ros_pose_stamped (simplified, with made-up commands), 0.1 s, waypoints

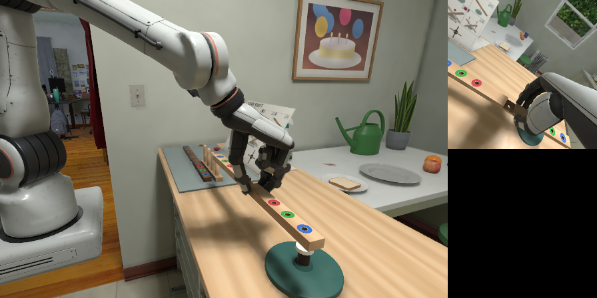R 522 -264 143, 0 2 -100, 100 -9 0, 23, tips 21 45 176, 33 89 178, 8 90 177, -15 61 79, -31 59 72. Base. Camera 247 -666 367, 42 86 -28, 90 -43 1
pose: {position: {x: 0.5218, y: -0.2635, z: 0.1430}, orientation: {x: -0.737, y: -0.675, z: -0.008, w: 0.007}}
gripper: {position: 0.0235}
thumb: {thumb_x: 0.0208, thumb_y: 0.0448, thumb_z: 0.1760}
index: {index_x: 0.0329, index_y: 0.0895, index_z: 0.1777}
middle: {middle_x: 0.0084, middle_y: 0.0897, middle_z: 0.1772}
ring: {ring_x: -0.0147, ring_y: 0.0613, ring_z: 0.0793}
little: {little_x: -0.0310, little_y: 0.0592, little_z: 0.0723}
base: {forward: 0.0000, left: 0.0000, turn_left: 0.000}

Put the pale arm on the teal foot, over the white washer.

pose: {position: {x: 0.5526, y: -0.4056, z: 0.1449}, orientation: {x: -0.737, y: -0.676, z: 0.000, w: 0.001}}
gripper: {position: 0.0089}
thumb: {thumb_x: 0.0242, thumb_y: 0.0808, thumb_z: 0.1620}
index: {index_x: 0.0307, index_y: 0.0711, index_z: 0.1718}
middle: {middle_x: 0.0077, middle_y: 0.0720, middle_z: 0.1694}
ring: {ring_x: -0.0151, ring_y: 0.0619, ring_z: 0.0788}
little: {little_x: -0.0301, little_y: 0.0588, little_z: 0.0731}
